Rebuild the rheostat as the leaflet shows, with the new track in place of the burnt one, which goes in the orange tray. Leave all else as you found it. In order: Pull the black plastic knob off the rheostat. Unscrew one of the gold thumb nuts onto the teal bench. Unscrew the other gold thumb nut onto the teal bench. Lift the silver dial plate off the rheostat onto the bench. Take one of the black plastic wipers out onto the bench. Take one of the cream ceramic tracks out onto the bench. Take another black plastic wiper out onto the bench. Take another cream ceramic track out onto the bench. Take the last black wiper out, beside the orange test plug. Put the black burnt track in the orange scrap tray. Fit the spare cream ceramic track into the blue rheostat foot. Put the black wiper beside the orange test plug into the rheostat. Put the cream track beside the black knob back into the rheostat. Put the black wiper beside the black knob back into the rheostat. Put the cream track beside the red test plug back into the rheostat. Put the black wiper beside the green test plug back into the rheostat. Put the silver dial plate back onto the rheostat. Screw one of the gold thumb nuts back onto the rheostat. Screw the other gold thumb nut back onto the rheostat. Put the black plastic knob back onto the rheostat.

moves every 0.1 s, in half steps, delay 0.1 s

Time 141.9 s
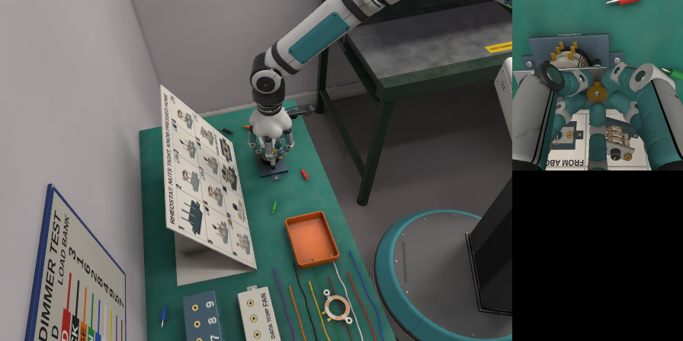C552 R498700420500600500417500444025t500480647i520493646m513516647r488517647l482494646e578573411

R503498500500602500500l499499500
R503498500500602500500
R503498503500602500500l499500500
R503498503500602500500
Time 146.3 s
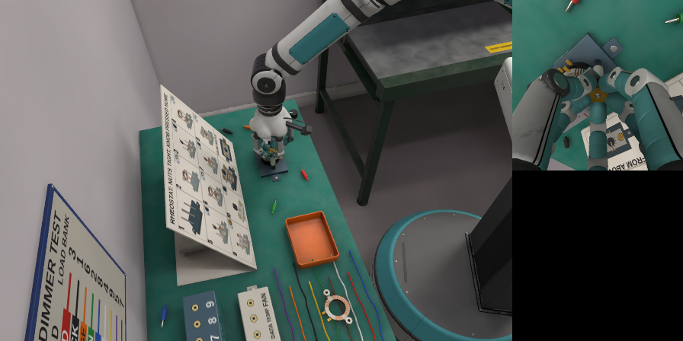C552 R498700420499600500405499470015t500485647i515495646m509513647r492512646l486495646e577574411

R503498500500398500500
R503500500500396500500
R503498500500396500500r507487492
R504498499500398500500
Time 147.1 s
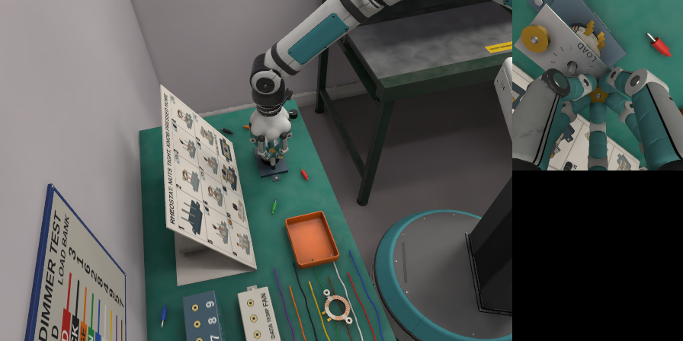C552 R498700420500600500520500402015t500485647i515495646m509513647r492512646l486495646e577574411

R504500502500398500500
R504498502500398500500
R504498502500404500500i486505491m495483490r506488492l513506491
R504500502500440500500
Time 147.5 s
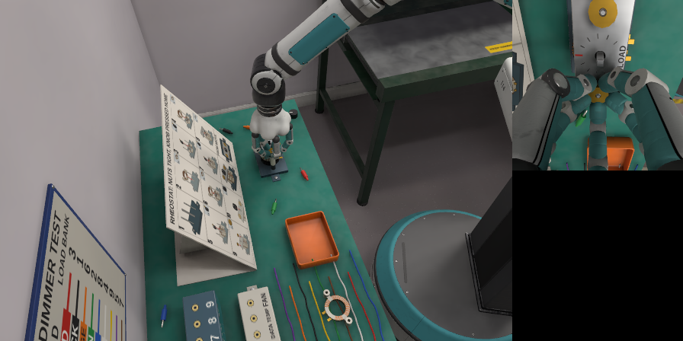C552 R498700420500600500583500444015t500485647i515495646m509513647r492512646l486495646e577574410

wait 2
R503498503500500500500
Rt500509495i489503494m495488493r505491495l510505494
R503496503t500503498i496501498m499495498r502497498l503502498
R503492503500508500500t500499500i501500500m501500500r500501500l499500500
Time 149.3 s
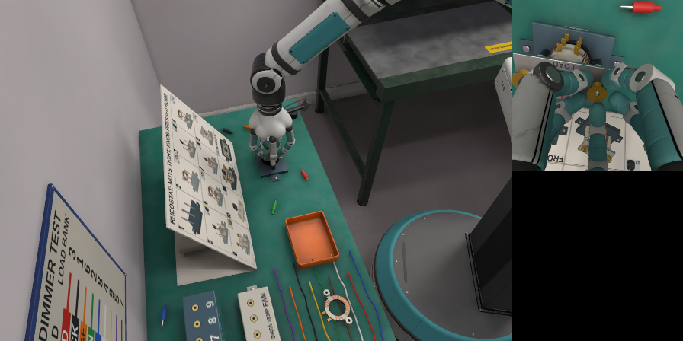C552 R498700420500600500440500420025t500479647i519494646m512517647r488516646l481493646e578573410

R503498500500602500500
R503498500498602501500l499499501
R501498502498602501500
R503498503499604498500
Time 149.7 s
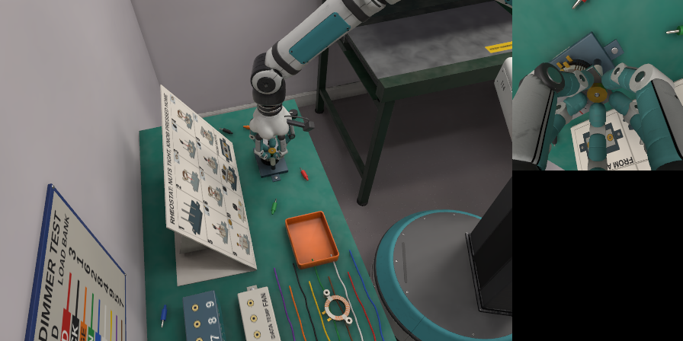C552 R498700420499600500400499495024t500480647i519494646m512517647r488516646l481494646e578573410

R504498502499604498500
R501498502500602500500
R501498502501602502500
R503498500500602500500
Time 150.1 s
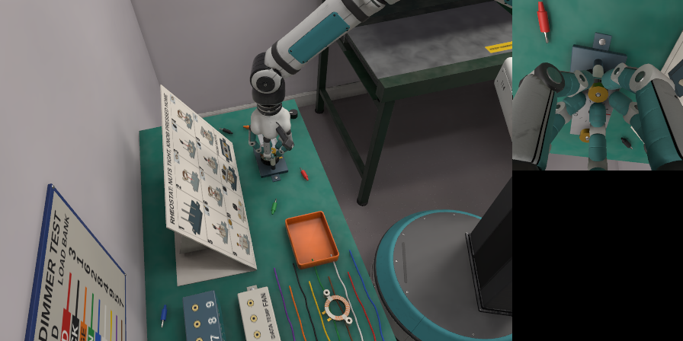C552 R498700420500600500420500559024t500480647i519494646m512517647r489516646l480493647e577573410

R503498500498602501500
R503498503498602501500
R503498503500604500500
R501498502500604500500
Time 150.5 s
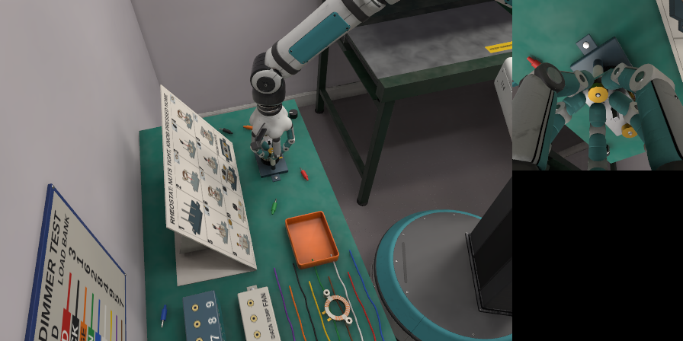C552 R498700420500600500484500599024t500480647i519494646m512517647r488516646l480493647e578573411

R503498500500602500500
R503498500500602500500
R501498502500602500500
R501498502500602500500
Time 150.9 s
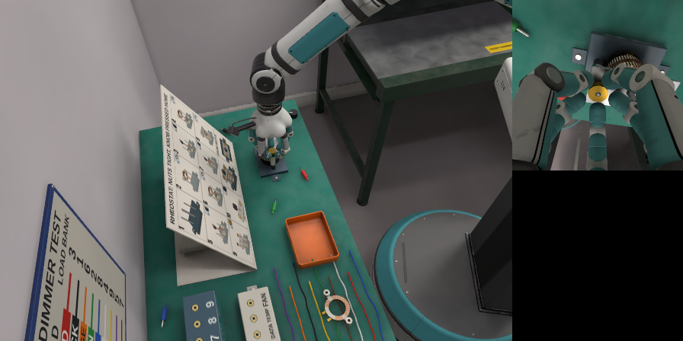C552 R498700420500600500559500581024t500480647i519494646m512516646r488516646l480493647e577573410

R504498502501602502500
R504498502501596502500
R501496502498560501500
R501498502
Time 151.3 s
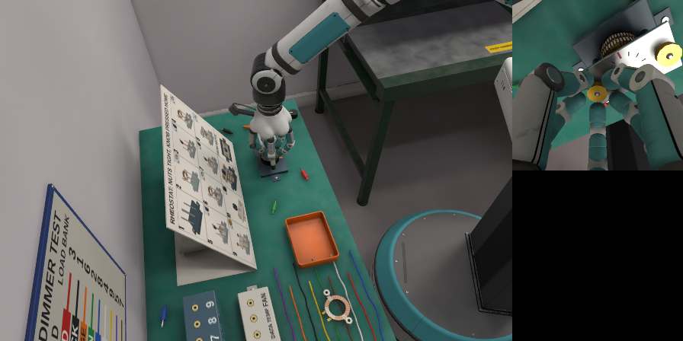C552 R498700420500600500599500513024t500480647i519494646m512516647r488516646l480493647e578573411

R501498502500504500500
hold
hold
R503502500500498500500t500502500i499500500m499499500r501499500l502501500
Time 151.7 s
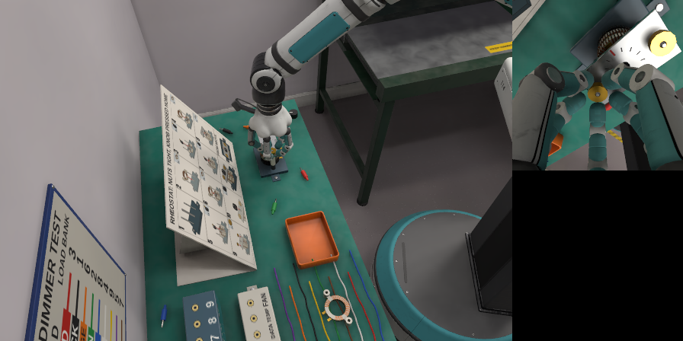C552 R498700420500600500600500509024t500480647i519494646m512516647r488516646l480493647e578573411

R503504500t500505500i496501500m497496500r503496500l505502500
R501502502500498500500t500505500l505502500
R503500503500490500500t500505500i496502500m497496500r503496500l506502500
R504498502500456500500t500500499i500501500m500499500r500499500l506502500
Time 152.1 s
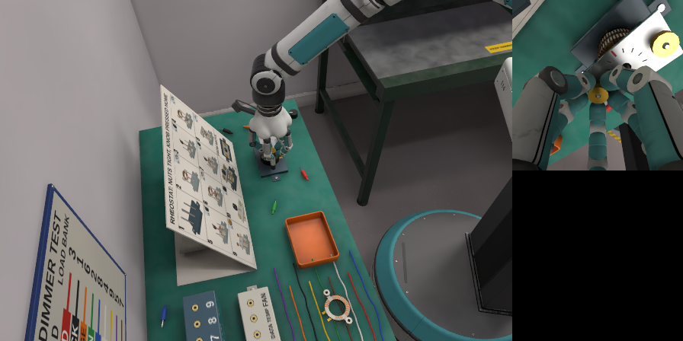C552 R498700420500600500600500510018t500483647i517494647m510514647r490514647l484495647e577574410

R504498502500418500500t500503498i497501498m498496498r503497498l504501497
R501500502500400500500t500508496i491503495m495492495r507492495l509504494
R501500502500398500500t500512493i485504491m491487491r510488491l514505490
R501498502498398501500t500512494i485504492m491487491r510488491l515506491
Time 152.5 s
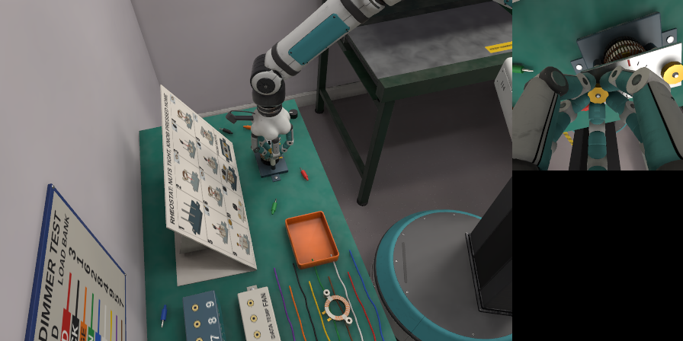C552 R498700420500600500581500558016t500484647i516495646m509513647r490513647l486495647e577574410

R503498503498398501500l514505491
R503496503500398500500m492487491l514504491
R501498502500396500500r511489491
R501498502500396500500i487505492
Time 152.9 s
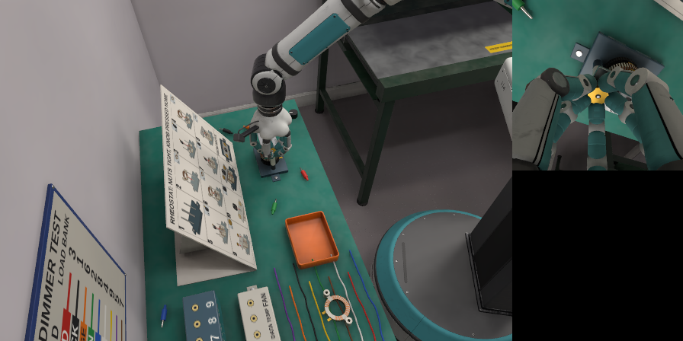C552 R498701420500600500518500598015t500485647i515494646m509513646r490512646l486496646e577574410

R501496502500398500500
R501496502500398500500
R501498502500398500500
R501498502500398500500
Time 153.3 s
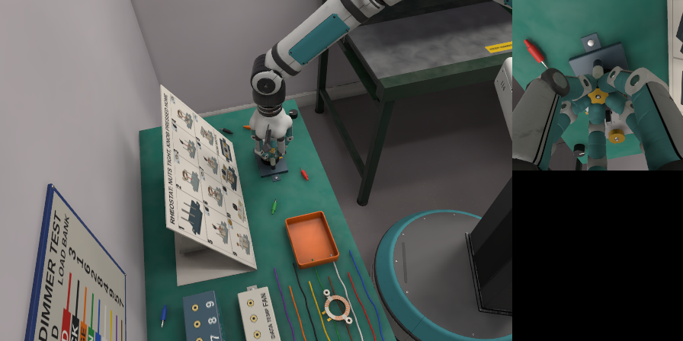C552 R498701420500600500443500582015t500485646i515494646m509513646r490512646l486496646e577574410

R501498502500396500500
R501498502500396500500
R503496500500398500500r512490492l515503492
R503498500500398500500
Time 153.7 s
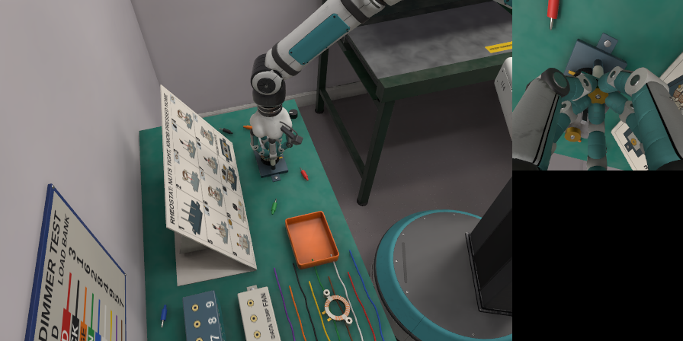C552 R498701420500600500402500518015t500485647i515494646m509513646r490512646l486496646e577574411

R503498500500396500500
R503498500500396500500
R503498500500398500500
R503498500500398500500
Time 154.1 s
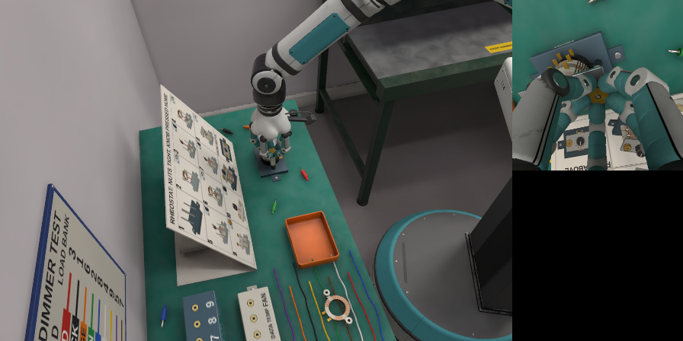C552 R498700420499600500423500436015t500485646i515494646m509513646r490512646l486496647e577574411

R503498500500398500500
R503498500500398500500
R503498500500396500500
R503498500500396500500
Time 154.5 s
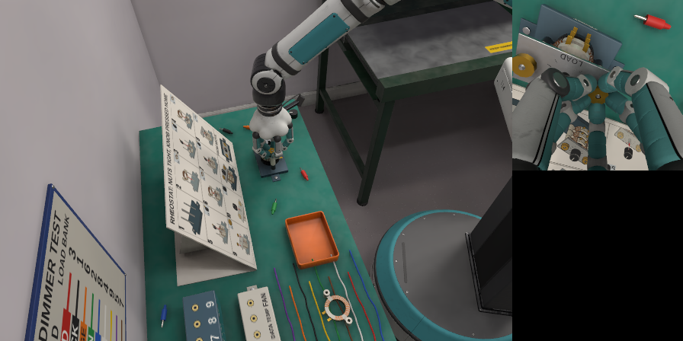C552 R498700420500600500481500402015t500485647i515494646m509513646r490512646l486496647e577574411

R503498500500398500500
R503498500500398500500i487506492r512490491
R503498500500398500500
R504498502501398502500
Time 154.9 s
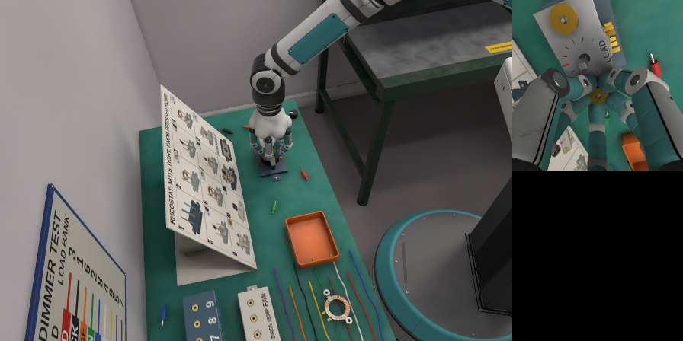C552 R498700420500600500555500417015t500485647i515494646m509513646r491512646l486496646e577574411

R504498502501404502500
R504498502500440500500
hold
R504498502500496500500
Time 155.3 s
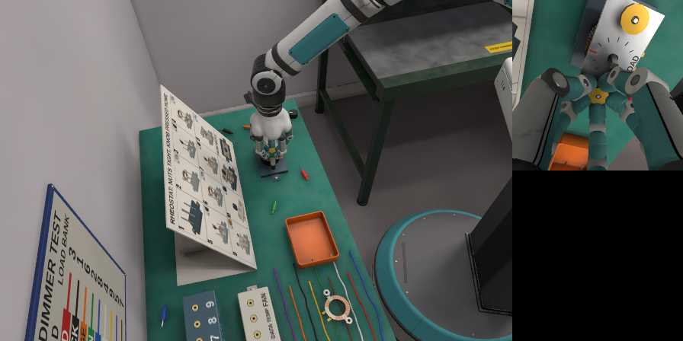C552 R498700420500600500594500467015t500485647i515494646m509512646r491512646l486496646e577574410

R504498502500500500500
Rt500509496i490505495m493491494r509493494l511502494
R504496502t500503498i497502498m498497498r503497498l504501498
R503492503500510500500t500499500i501500500m500501500r500501500l499500500
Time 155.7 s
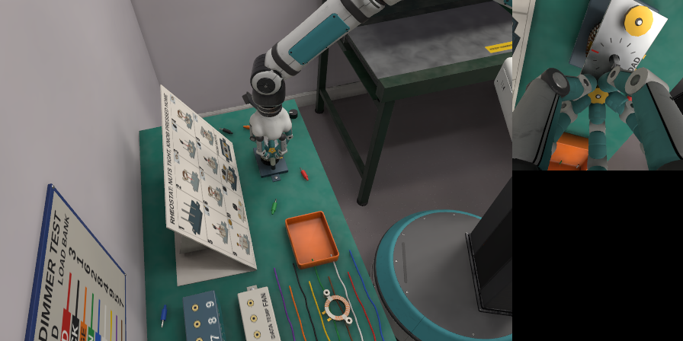C552 R498700420500600500595500468015t500485647i515494646m509513646r491512646l486496647e577574410

R503492503500546500500
R503494503500584500500m500501500r500501500
R503496500500600500500t500499499i501500499m500501499r499500499l500499499
R501498502500602500500t500497500i503499500m502502500r498502500l499498499
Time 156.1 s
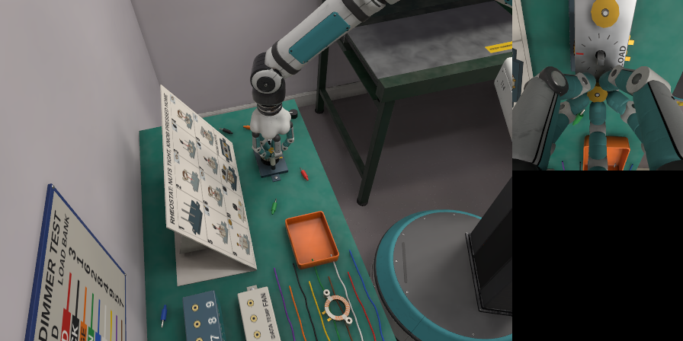C552 R498700420500600500566500425019t500482647i516494646m510514647r490514646l483495647e578573410

R501498502500602500500t500497499i503499500l498498499
R501498502498604501500i502499500m501501500l498499500
R503498500498604501500t500499500i499500500
R504498502500602500500i500501500m500501500l499500500
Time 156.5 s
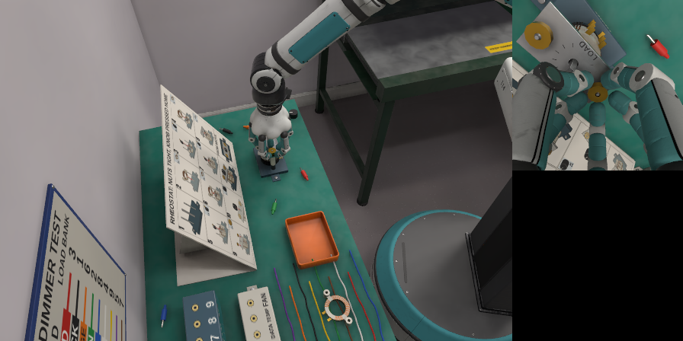C552 R498700420500600500504500400024t500480646i519493646m512516646r488516647l482494646e578573410

R501498502500602500500l499500500
R501498502500602500500r500501500
R503498500500602500500
R503498500500602500500i501500501
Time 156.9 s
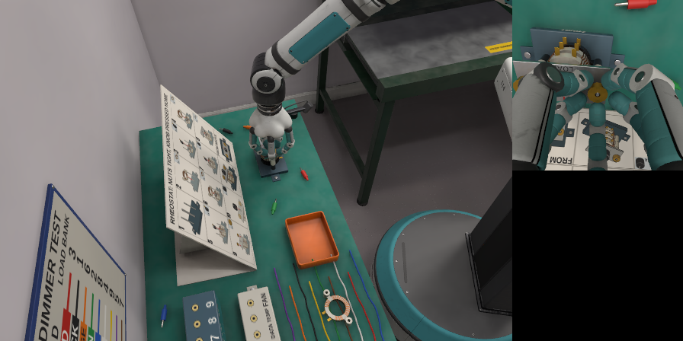C552 R498700420500600500433500426024t500479647i519494646m512516646r488516647l481494646e578573410

R501498502498602501500
R503498503498604501500
R503498503500604500500
R501498502500602500500
